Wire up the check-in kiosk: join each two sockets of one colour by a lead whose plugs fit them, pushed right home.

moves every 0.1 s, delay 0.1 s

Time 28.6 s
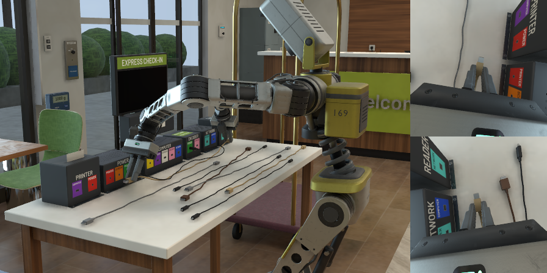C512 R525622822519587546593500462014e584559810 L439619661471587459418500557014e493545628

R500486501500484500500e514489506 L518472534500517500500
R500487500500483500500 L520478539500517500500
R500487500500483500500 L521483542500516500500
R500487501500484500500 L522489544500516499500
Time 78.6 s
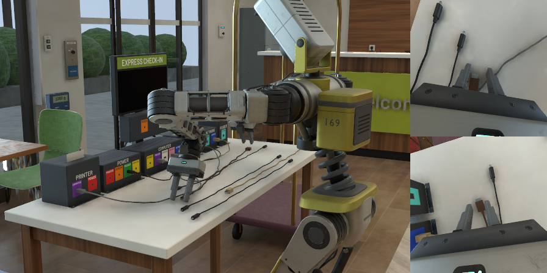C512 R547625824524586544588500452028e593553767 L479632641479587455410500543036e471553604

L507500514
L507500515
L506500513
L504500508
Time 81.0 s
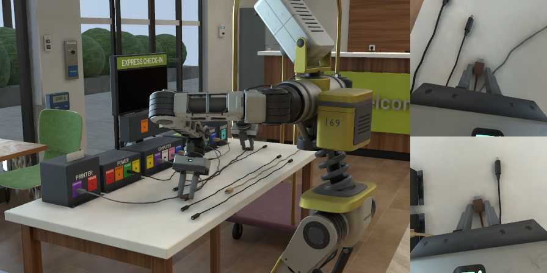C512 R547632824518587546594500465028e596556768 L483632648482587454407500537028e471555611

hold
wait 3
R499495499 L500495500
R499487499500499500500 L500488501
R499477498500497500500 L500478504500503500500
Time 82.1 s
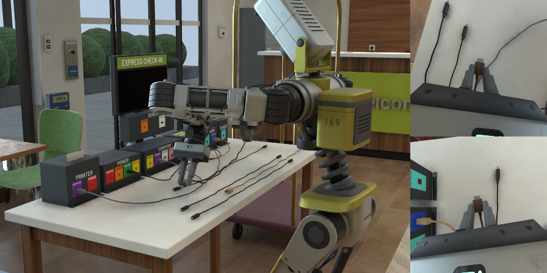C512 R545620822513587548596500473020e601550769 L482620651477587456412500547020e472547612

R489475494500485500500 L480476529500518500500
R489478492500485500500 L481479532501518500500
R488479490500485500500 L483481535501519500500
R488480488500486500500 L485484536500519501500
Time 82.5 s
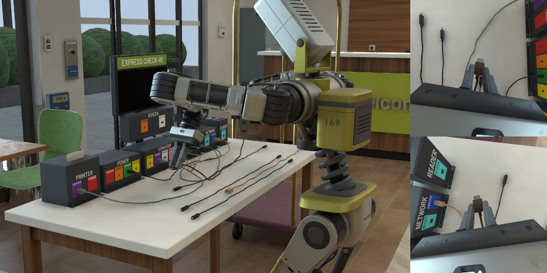C512 R541610819502587550600500495020e606545769 L473610664466587464428501569020e473541617

R488481486500486500500 L487486538500519501500
R488483484500485500500 L491491540500519500500
R488485483500485500500 L494494542500518500500
R487486481500485500500 L496497543501518500500
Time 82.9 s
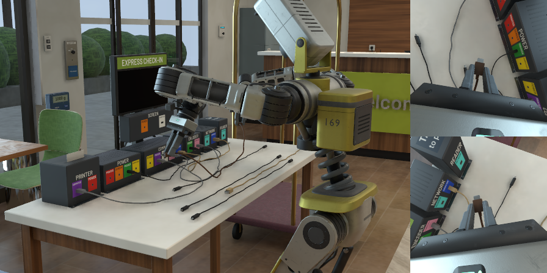C512 R536601813491587549598500518020e610542769 L468604681457587475451501587020e476538626

R488488479499485500500 L498499543501519500500
R489490478499486500500 L501503542500519500500
R489492477500486500500e504494499 L503505542500519500500
R489494476500485500500 L504507542501519500500
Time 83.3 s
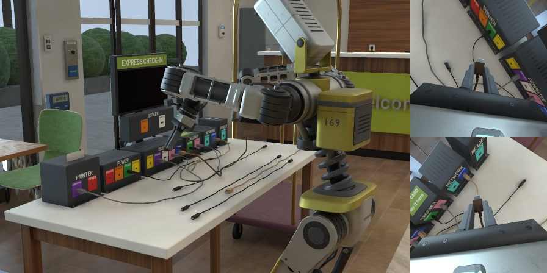C512 R530596804480587546592500539020e612541769 L467604700452587488477501597020e479539637

R489495476500485500500 L506509541501519500500
R490497476500485500500 L508511540500518500500
R490497475500485500500 L510513540500518500500
R491498475499485500500 L511514540501519500500
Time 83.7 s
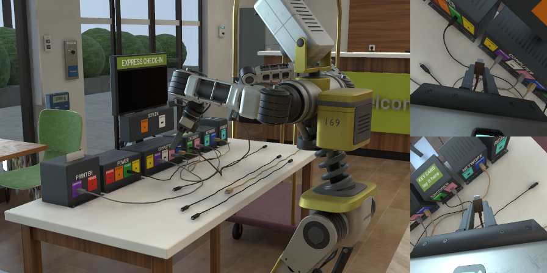C512 R525593792469586540579500562020e614539769 L470608720451587504509501600020e486545650

R491500475499486500500 L509515538501519500500
R491502475500486500500 L505517532500518500500
R491502474500485500500e498496499 L500519525500518500500
R492501475500485500500e499496499 L494520516501514500500
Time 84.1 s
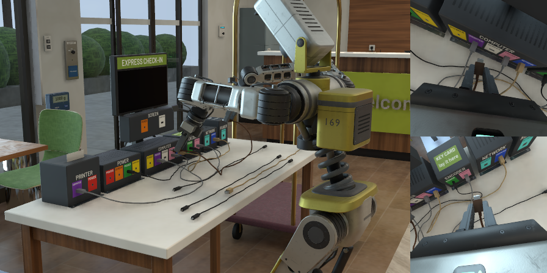C512 R522593782462587533565500576020e614540769 L473614735453587516533501594020e491549656

R493500478500487500500 L491520509501510500500
R495501485499492500500 L492515504
R497501492500495500500 L495508502
R499500497 L499503501500500500500
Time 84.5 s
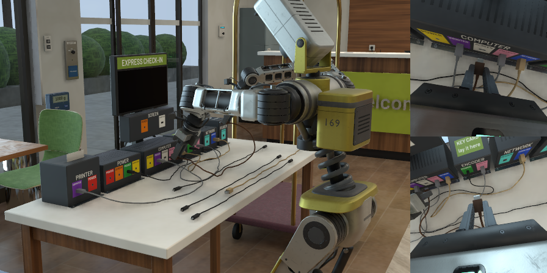C512 R519594773457587525550500587020e614539768 L470622740457587524548500588020e491555657

hold
hold
hold
hold
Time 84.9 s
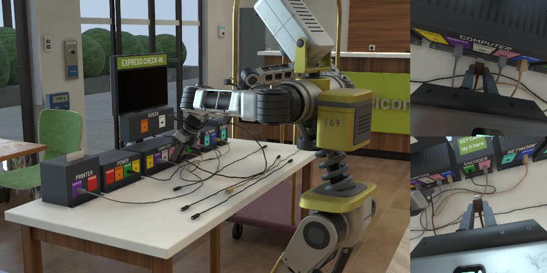C512 R518594772456587524548500588020e614539768 L469623740457587524548500588020e492556657

hold
L494500503
L489500505
L490500506
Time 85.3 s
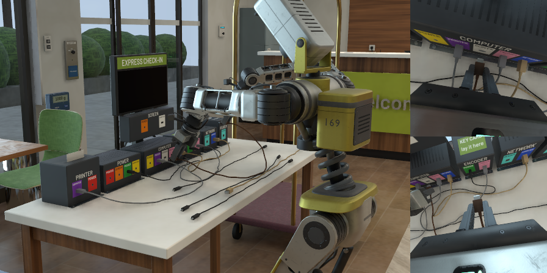C512 R518594772456587524548500588020e614539768 L468623740456587524548500588020e492556658

L492500505501501501500
L493500504
L493500503500500501500
hold
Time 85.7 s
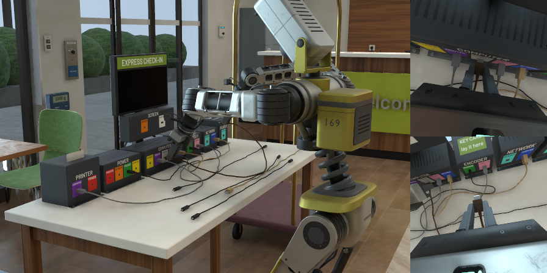C512 R519594772456587524548500588020e614539768 L465623742456587524549500587020e494557659

hold
hold
L492501504501500502500
L489501506
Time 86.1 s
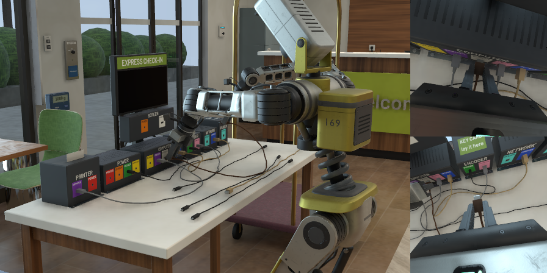C512 R519593772456587524548500588020e614539768 L465623742456587524548500587020e494558660

L488501506502500502500
L487501507
L489501506
L488501507
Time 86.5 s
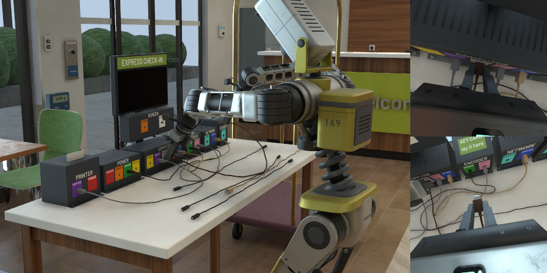C512 R519593772456586524548500588020e614539768 L463623743456587523548501588020e496559661

hold
L488502507503500503500
hold
hold
L495501503502500502500
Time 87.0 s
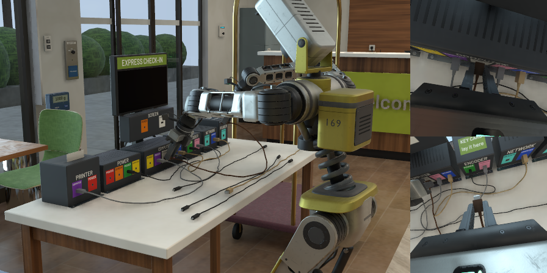C512 R519593772456586524548500588020e614539768 L463623743456587523548501588020e496559661

L500500500501500500500
L501500500
L501500500
hold
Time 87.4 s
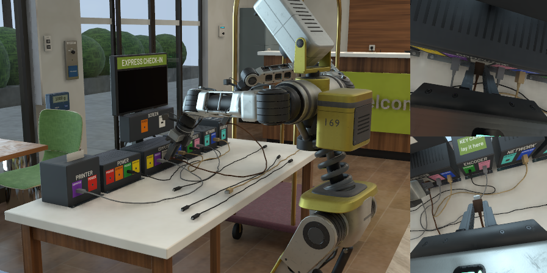C512 R518594772456587524548500588020e614539769 L463623743456587524548501588020e495558661

hold
L501500500500500500513
hold
hold
hold
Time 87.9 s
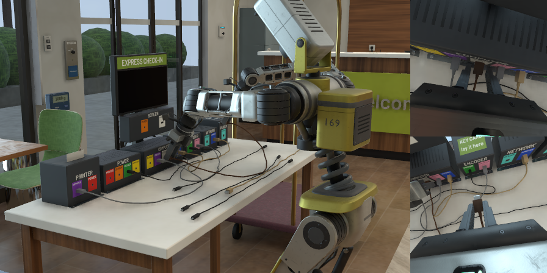C512 R518594772456587524548500588020e614539768 L464623743456587524548500588033e495558660

R495500498 L502497499
R487499494 L505493497
R475498489 L509487494500499500500
R462497484 L514481490500497500500
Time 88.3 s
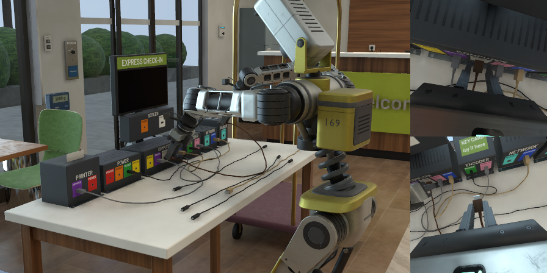C512 R516593771456587524548500588020e611538768 L465621743456587524548500588033e494557660

R454497481 L516479484500493500500
R451496480e450492487 L513482475500488500500
R451496480 L508487466500484499500
R451495480 L504492459500482499500
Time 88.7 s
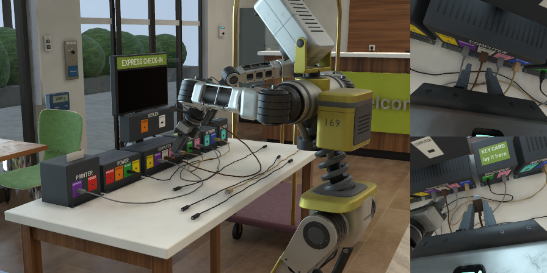C512 R497592763457587524548500588020e591536765 L471613735453586519539500592033e490549655

R453497483 L502494455499482500500
R457498489 L502494454499482500500
R463500496 L502494454500481500500
R470501505 L502495455500482500500
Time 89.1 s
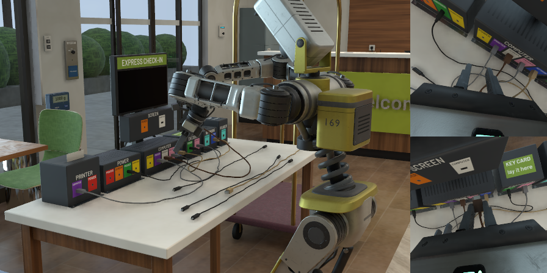C512 R474591756457587524548500588020e567538753 L473609714450586505509500600033e482542643

R479502510 L502496463499485499500
R487502508 L501497476499490499500
R493501505 L501499488499495500500
L500500495
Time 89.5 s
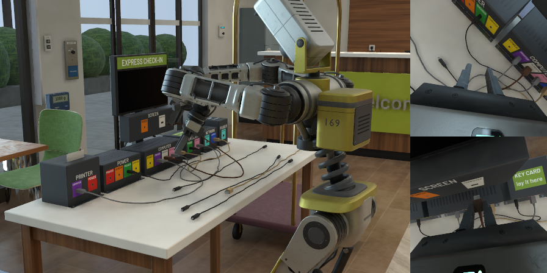C512 R466591758456587524548500588020e562541749 L473607701450587496491500600033e479541637

L500500499500499500500
hold
hold
L500501500
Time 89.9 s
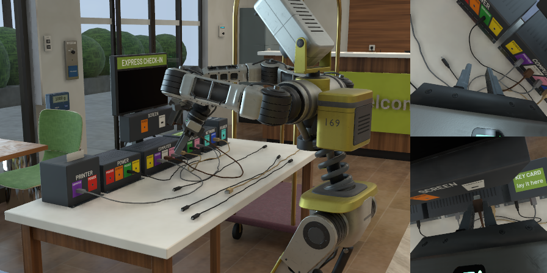C512 R466592759456587524548500588020e562541749 L474607700450586495489500599033e479540637

hold
hold
hold
R495500503
R490500506
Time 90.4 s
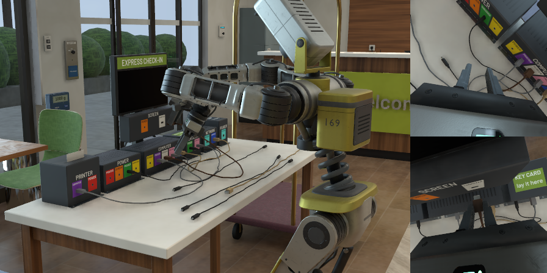C512 R466592759456587524548500588020e562541749 L474607700450586495489500599033e479541637

R489500506
R490500505
R492500504
R494500503500500501500
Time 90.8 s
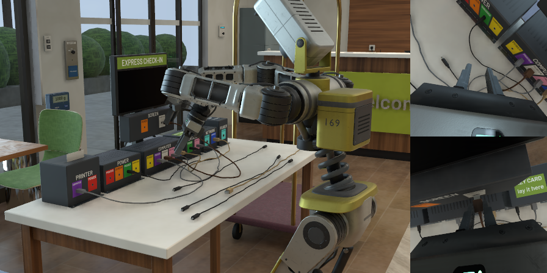C512 R461592761456587524548500588020e557543745 L474607700450586495489500599033e479541637

R496500503
hold
hold
hold
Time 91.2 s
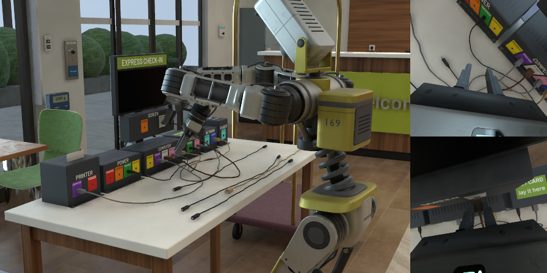C512 R460592762457587524548500588020e556544743 L474607700450586495489500599033e479541637

R494500504
R492500505
R490501506502500502500
R488501507502500504500
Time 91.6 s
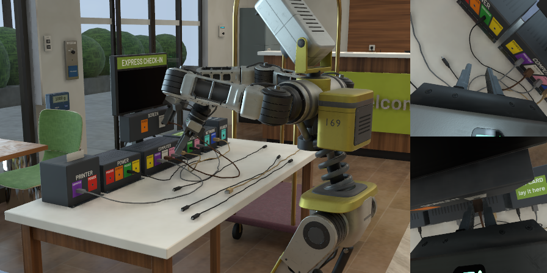C512 R460592762457587523548500588020e555544742 L474607700450586495489500599033e479541637

R490501506
R489501506
hold
hold
